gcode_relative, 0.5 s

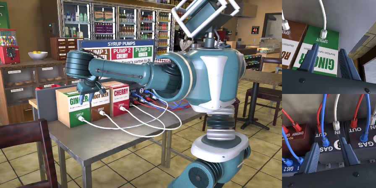R 581 -380 971, 50 -6 -87, -1 100 -8, 40. L 528 305 977, 49 -1 -87, 0 100 -1, 40. Base. Camera -461 844 1326, 70 -66 -27, -68 -73 2

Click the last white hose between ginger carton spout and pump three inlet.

T1 G91 G1 X-31.7 Y-10.0 Z55.8 A3.9 B3.6 C-0.4 S40.4
T2 G91 G1 X-32.8 Y11.1 Z52.4 A-0.1 B3.2 C0.6 S40.3
